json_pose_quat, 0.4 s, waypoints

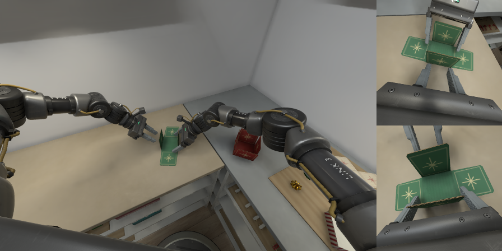R 567 142 820, -9 66 -75, 99 12 -1, 99. L 555 249 863, 9 -66 -74, -99 -14 0, 40. Base. Camera 130 13 1423, 68 10 -73, 14 -99 0
{"right": {"position": [0.567, 0.142, 0.820], "rotation": [0.269, -0.619, -0.700, -0.233], "gripper": 0.099}, "left": {"position": [0.555, 0.249, 0.863], "rotation": [0.238, 0.704, -0.613, 0.269], "gripper": 0.040}, "base": [0.000, 0.000, 0.000]}

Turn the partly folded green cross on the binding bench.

{"right": {"position": [0.576, 0.074, 0.833], "rotation": [0.273, -0.616, -0.701, -0.232], "gripper": 0.096}, "left": {"position": [0.555, 0.249, 0.898], "rotation": [0.238, 0.704, -0.613, 0.268]}}
